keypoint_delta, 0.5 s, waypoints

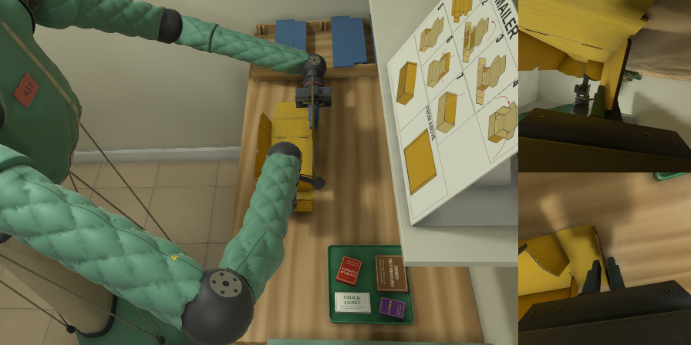R -45 1107 723, 0 100 0, -6 0 -100, 15. L 41 1091 1005, -6 26 -96, 100 0 -6, 3. Base. Camera 1161, -9 79 61, 99 12 0

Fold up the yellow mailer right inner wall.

R500501500499499485501499514 L500500500496500499505500499 B500500500
